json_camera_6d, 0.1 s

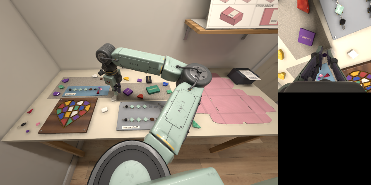R -139 -5 602, 0 65 76, -36 70 -61, 13. Base. Head -11 49. Camera 1290, 0 -66 -75
{"arm": {"position": [-0.139, -0.005, 0.602], "rotation": [0.932, 0.275, -0.237, -0.363, 0.705, -0.609], "gripper": 0.013}, "base": [0.000, 0.000, 0.000], "head": [-0.198, 0.847]}

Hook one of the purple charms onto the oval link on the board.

{"arm": {"position": [-0.084, 0.015, 0.584], "rotation": [1.000, 0.007, -0.012, -0.013, 0.752, -0.659], "gripper": 0.010}, "base": [0.000, 0.000, 0.000], "head": [-0.197, 0.846]}
